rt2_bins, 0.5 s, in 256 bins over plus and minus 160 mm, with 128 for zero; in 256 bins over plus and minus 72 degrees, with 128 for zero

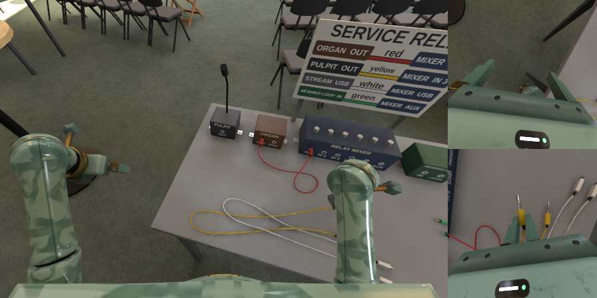R 323 -358 78, 7 -43 -90, -98 -18 1, 14. L 417 354 133, 42 0 -91, -1 -100 0, 110. Base. Head 0 52. Camera 118 1 618, 61 0 -79, 0 -100 0

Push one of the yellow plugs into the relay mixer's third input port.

0 178 113 125 129 129 195 255 128 128 128 128 128 128 0 128 128 128 128 128
